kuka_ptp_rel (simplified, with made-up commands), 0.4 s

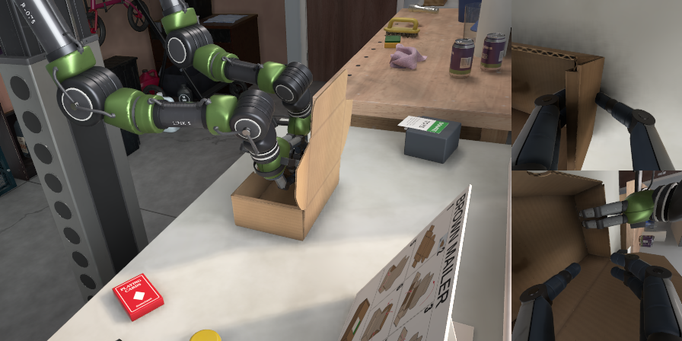R joints -8 12 79 18 -85 -72, 569 -8 112, 17 84 -52, 10 51 86, 43, tips 0 -32 146, 12 28 146, -12 28 146. L joints -15 12 75 -24 -93 -76, 522 117 27, 1 -26 -96, 1 96 -26, 3, tips 0 5 141, 12 -15 146, -12 -15 146. Torso joints 735. Base. Camera 884 -858 607, -39 78 -49, 91 40 -8

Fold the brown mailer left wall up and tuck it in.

R: PTP_REL {A1 -6.70, A2 2.96, A3 -3.51, A4 1.74, A5 4.14, A6 6.32}
R: GRIP(40.2)
R: SET_thumb({thumb_x 0.0, thumb_y 1.1, thumb_z -0.1})
L: PTP_REL {A1 0.03, A2 -0.04, A3 0.06, A4 0.01, A5 0.01, A6 -0.03}
L: GRIP(0.3)
